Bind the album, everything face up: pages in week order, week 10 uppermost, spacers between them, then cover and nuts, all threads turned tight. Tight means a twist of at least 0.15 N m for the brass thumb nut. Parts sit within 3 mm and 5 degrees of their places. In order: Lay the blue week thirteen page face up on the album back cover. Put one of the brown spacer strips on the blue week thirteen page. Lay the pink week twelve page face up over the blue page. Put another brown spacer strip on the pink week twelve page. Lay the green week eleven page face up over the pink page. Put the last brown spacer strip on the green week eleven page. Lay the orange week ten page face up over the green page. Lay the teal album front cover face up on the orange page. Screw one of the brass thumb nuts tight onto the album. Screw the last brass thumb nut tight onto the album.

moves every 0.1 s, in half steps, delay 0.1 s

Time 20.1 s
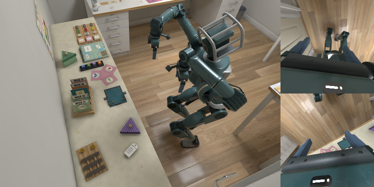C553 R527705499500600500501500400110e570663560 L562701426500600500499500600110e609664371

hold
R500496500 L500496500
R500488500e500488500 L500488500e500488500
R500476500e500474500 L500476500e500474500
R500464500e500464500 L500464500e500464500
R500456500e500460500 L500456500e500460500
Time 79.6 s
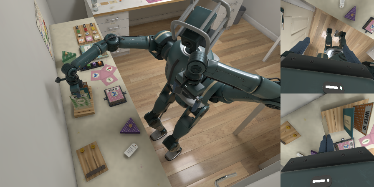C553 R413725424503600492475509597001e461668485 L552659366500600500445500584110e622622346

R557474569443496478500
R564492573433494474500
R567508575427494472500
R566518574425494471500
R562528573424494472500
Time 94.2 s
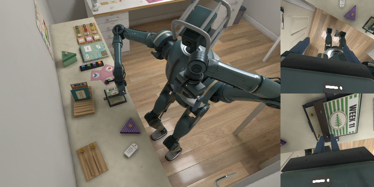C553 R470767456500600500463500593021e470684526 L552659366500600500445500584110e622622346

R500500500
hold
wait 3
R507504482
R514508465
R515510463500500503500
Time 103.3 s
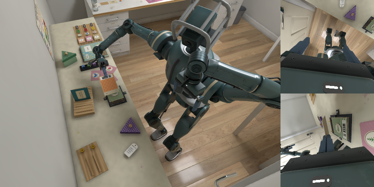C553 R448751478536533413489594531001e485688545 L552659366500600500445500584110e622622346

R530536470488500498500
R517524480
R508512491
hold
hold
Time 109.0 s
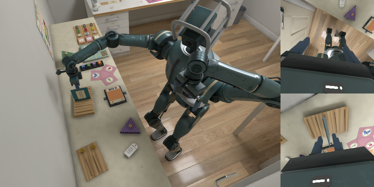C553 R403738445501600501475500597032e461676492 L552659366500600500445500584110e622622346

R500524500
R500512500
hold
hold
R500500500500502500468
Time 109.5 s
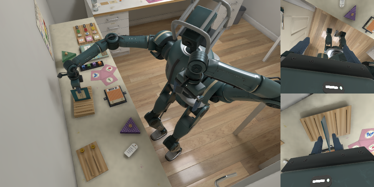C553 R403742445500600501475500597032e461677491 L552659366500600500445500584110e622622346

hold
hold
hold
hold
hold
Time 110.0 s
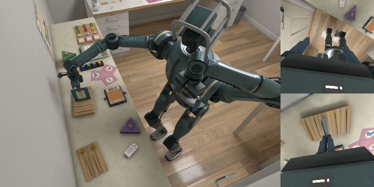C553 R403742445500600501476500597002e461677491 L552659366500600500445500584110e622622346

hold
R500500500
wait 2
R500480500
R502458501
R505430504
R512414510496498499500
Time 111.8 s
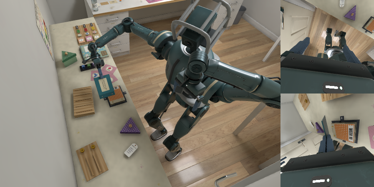C553 R443741468532555423482584552002e486684547 L552659366500600500445500584110e622622346

R544572522456500487500
R534562513472500492500
R525546505486500498500
R516530500494500500500
R507516498
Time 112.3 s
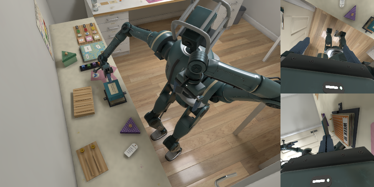C553 R454757472536526410490596524002e483691543 L552659366500600500445500584110e622622346

hold
hold
hold
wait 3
R501508498500500497500e494498492
R503516497
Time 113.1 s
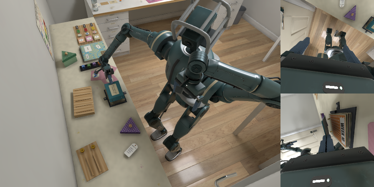C553 R454759472536526411490596524002e482691542 L552659366500600500445500584110e622622346

R501520496
R501522498
R500520500496500499500
R499516502491500498500
R499510502
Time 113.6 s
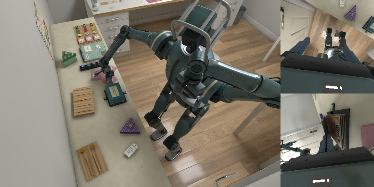C553 R454764472537524410491597522002e480695539 L552659366500600500445500584110e622622346

hold
hold
hold
R500500500500500500536
hold
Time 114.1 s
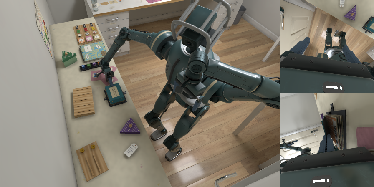C553 R454765472537522410492598520004e480696538 L552659366500600500445500584110e622622346

hold
hold
hold
hold
hold
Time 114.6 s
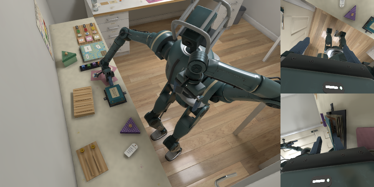C553 R454765472537522410492598520038e480696538 L552659366500600500445500584110e622622346

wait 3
R492492519
R485484537
R485482540
R488484529503500500500
R499482504510500503500
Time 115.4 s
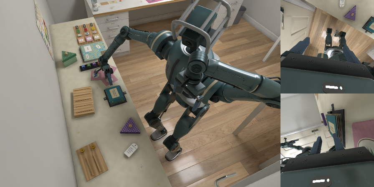C553 R451761479536523410492597521038e481694540 L552659366500600500445500584110e622622346

R511482475519500508500
R526492438535498514500
R537506413547498519500
R540510403550500521500
R539512404550500521500
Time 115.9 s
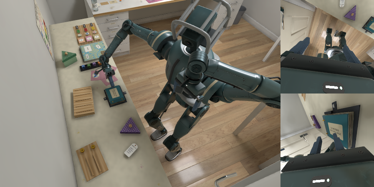C553 R459761462532556424479583552038e485686546 L552659366500600500445500584110e622622346

R535512409549500520500e465486468
R533512415543502518500e448484443
R524516434530502515500e454488446
R518526457515502507500e466502453
R509528477
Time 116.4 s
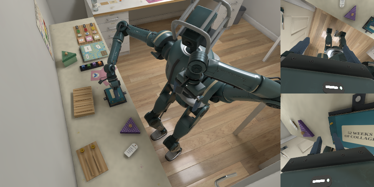C553 R466765442522582446469558575038e474683534 L552659366500600500445500584110e622622346

R503522490503500500500
R502512494
R504506493
R504506493
R504506493498500499500
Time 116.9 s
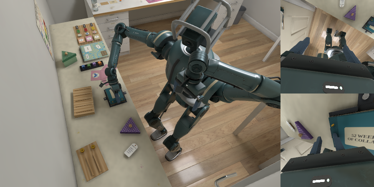C553 R467768440521583448469556577038e473684531 L552659367500600500445500584110e622622346

hold
hold
R504484493
R501466493497494503500
R483464496498468521500
R467470496498438543500
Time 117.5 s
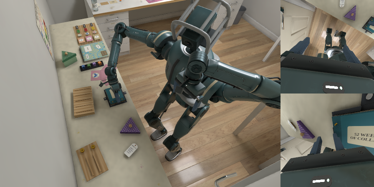C553 R467763439521583448463556575038e473682531 L552659366500600500445500584110e622622346

R458476494499420551500
R458484494500412552497
R457488495501408551500e480484465
R460488495504410548500e484486463
R464490496503422539500e485492469
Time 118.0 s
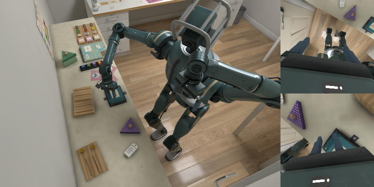C553 R455758437515592463404523517035e468679523 L552659366500600500445500584110e622622346

R470492495504436529500
R473492495504454519500
R475494495502472510500
R485496496500488506500
hold
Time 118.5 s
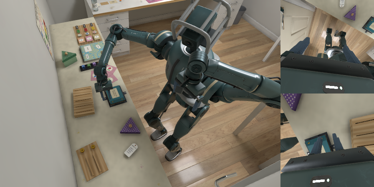C553 R448756436511595472404503472035e466678518 L552659366500600500445500584110e622622346

R500500500500500500500
hold
hold
B500500501
B504502509
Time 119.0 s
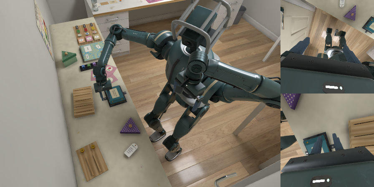C553 R447755436511595472404503472035e466678518 L552659366500600500445500583110e623622346

B512506525
B521511542
B527514555
B529516562
B529516563
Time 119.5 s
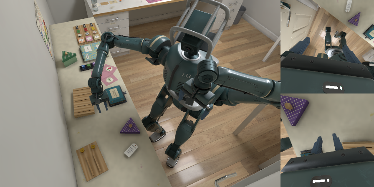C553 R446756403516595475410503456035e450678486 L560659351500600500432500573110e633622343

B527515558
B522512547
B515508532
B507504515
hold
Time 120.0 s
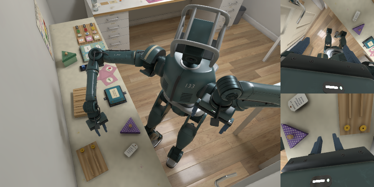C553 R449756371519596478418503443035e441678455 L571659338500600500421500562110e644622342

hold
hold
hold
hold
hold
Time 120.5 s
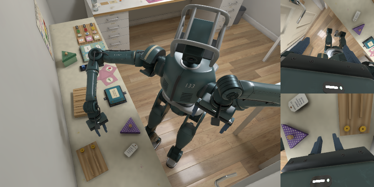C553 R449755372519595477418503443035e441678456 L571659339500600500422500562110e644622342

R485504490500490503500
R467508477499478507500
R453512468499452517500
R445514466499426526500
R440514462501410530500
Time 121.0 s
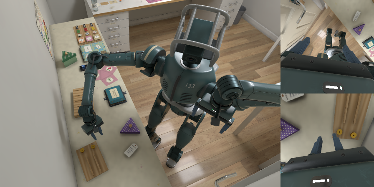C553 R440758366515597483443494418035e441680446 L571659339500600500422500562110e644622342

R437516463502402528500
R437518463505400525500
R439520464508404522500e522510419
R446520468509416518500e525512424
R454520471508432512500
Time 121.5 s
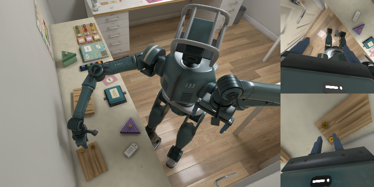C553 R423763356503600497529496404035e446684425 L571659339500600500422500562110e644621342

R466524479506456508500
R477520483502478504500
R490514494500492503500
hold
hold
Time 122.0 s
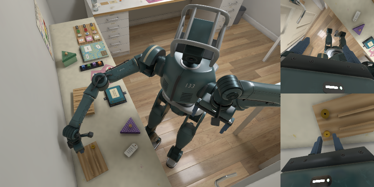C553 R418767353500600500549500413035e451689416 L571659339500600500422500562110e644622342

hold
hold
R499516502
R499532502
R500536500
R501530498
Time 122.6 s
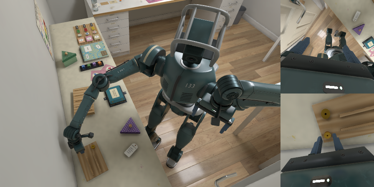C553 R418771353500600500549500413035e452692415 L571659339500600500422500562110e644622342

R500518500
hold
R500500500
R500500500500500500465
R500500500
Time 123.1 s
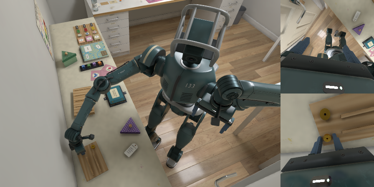C553 R418774353500600500549500413032e453693414 L571659339500600500422500562110e644622342

hold
hold
hold
hold
R506480502500498500500
R515460507500492500500
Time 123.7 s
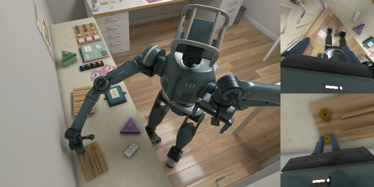C553 R418774353500600500549500413023e452692415 L571659339500600500422500562110e644622342

R536452523500472500500
R561456536500450500500
R580456544500438500500
R595458552501432498500
R598464554501446498500
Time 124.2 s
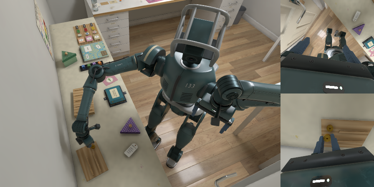C553 R433762361499600499579500439023e443681433 L571659339500600500422500562110e644622342

R586472549501474498500e490472549 Le499500502
R567480538501492498500
R546488526
R527494515
R510498506
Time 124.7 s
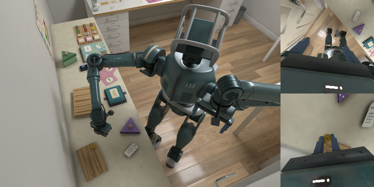C553 R452756372500600500589500455023e442676442 L571659339500600500422500562110e644622342

hold
hold
B498499495
B492496483
B483492466
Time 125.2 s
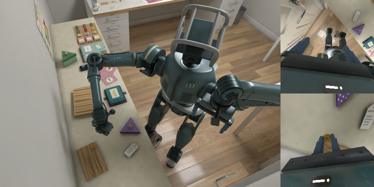C553 R452756374500600500589500453023e443676446 L570659339500600500422500563110e642622342

R500498503 B475489450
B471487440
B469486437
B470486439
B474488447
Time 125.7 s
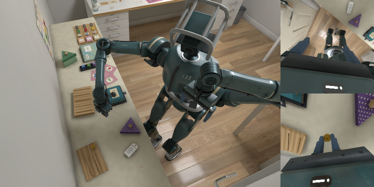C553 R449756415500600500577500436023e455676490 L557659357500600500437500578110e627622345

B481492460
B490496478
hold
hold
hold
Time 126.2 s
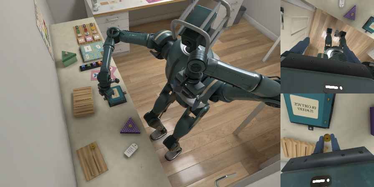C553 R450755435500600500570500429023e462676505 L552659366500600500445500584110e622622346

hold
hold
hold
hold
R518504507500492500500
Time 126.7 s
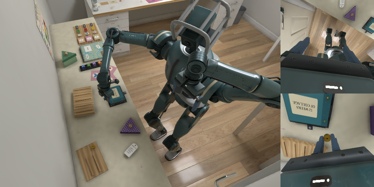C553 R450756434500600500570500429023e462676505 L552659366500600500445500583110e622622346

R537512515500482500500
R556520526500460500500
R574528534500440500500
R574530534500436500500
R563530527500444500500
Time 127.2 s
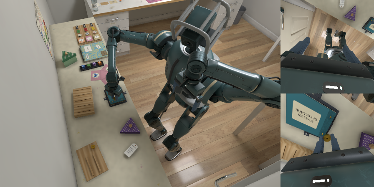C553 R466761441500600500593500463023e463679511 L552659366500600500445500583110e622622346

R543526518500464500500
R525522511500484500500
R512512505
R504504501
hold
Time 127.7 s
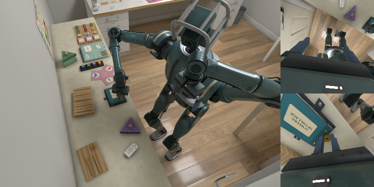C553 R472766444500600500598500480023e464681513 L552659366500600500445500583110e622622346

hold
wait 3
R501500511
R503502521e506496515
R503506518e504492511
R501508508e502500501
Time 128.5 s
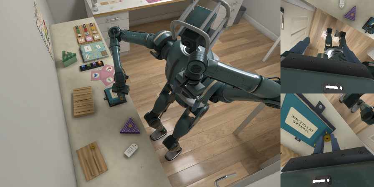C553 R473767447500600500598500479023e464680515 L552659366500600500445500583110e622622346

R500510503
R502510501
R500510500
R500510500
hold
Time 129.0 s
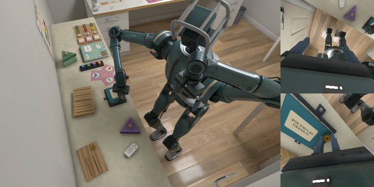C553 R473769448500600500598500479023e464681515 L552659366500600500445500583110e622622346

hold
R500502500500548500500
R499502502501596498500
R499502502501614498500
R499502502500616500500
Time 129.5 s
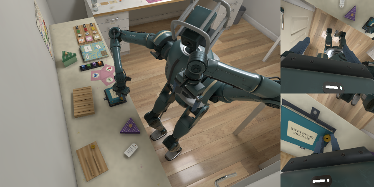C553 R473769448500600500579500438023e465683516 L552659366500600500445500583110e622622346

R499502502500616500500e502508504
R499502502501616498500
R500502500500616500500
R500502500500616500500
R500502500498616499500e502504504
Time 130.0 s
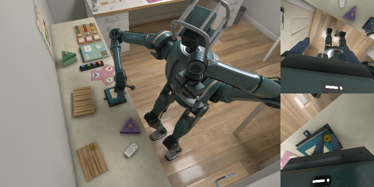C553 R473769448500600501481501402023e465686517 L552659366500600500445500583110e622622346

R500502500498616499500
R500502500500616500500
R500502500500616500500
R500502500498616499500
R500502500498616499500e503508505
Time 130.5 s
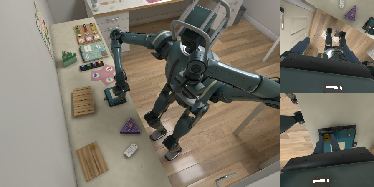C553 R473769448500600501404500473023e466689518 L552659366500600500445500583110e622622346

R500502500500616500500
R500502500500616500500
R498502499500616500500
R500502500498616499500e503508500
R498502499498616499500
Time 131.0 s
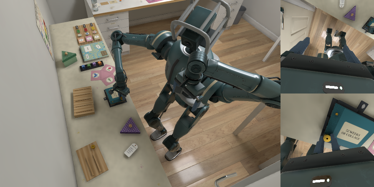C553 R473770448500600500432499573023e467691519 L552659366500600500445500583110e622622346

R498502499498616499500
R498502499498616499500
R498502499500616500500e502506501
R498502499500616500500
R498502499498616499500
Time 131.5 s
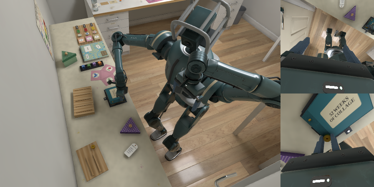C553 R473770448500600500534500594022e468694520 L552659366500600500445500584110e622621346

R498502499498616499500
R498502499500608500500
R498502499500566500500
R498502499500522500500
R498502499500504500500
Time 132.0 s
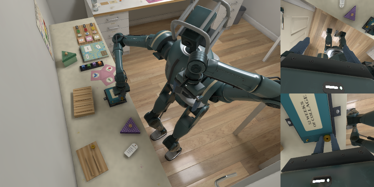C553 R473770448500600501593500537022e469697520 L552659366500600500445500583110e622622346

hold
R498502499500500500511
hold
hold
R500500500
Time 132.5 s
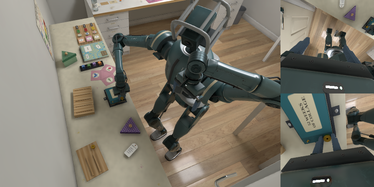C553 R473770448500600501593500536033e469697520 L552659366500600500445500583110e622622346

R500498500500490500500
R500498500500448500500e496488499
R499498502500406500500
R500500503500386500500
R502500501500382500500
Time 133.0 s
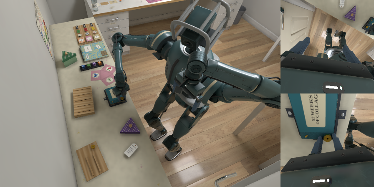C553 R473770448500600500566500575033e468695520 L552659366500600500445500583110e622622346

R500500500500382500500e495486496
R500500500500382500500
R500500500499382502500
R500500500499382502500e497488497
R500500500502382501500
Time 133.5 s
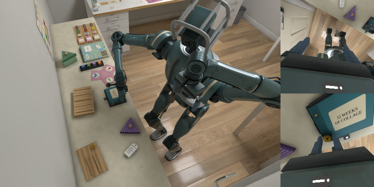C553 R473770448500600500460500592033e467692519 L552659366500600500445500583110e622622346

R500500500502382501500
R500500500500382500500
R500500500500382500500e495484496
R500500500500382500500
R500500500500382500500
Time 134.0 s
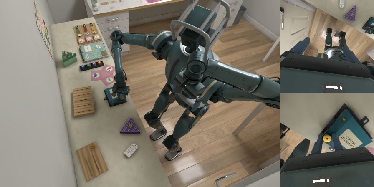C553 R473770448500600500400500504033e466689518 L552659366500600500445500583110e622622346

R500500500500382500500
R500500500499380502500
R500500500499382502500e497486495
R500500500500382500500
R501500498500382500500
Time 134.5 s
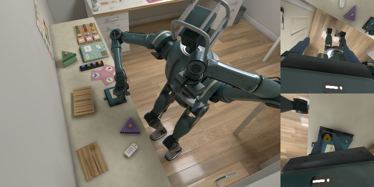C553 R473770448500600500453500412033e465686517 L552659366500600500445500583110e622622346

R500500500502382501500
R500500500502382501500e495484490
R500500500500382500500
R500500500500382500500
R500500500500390500500
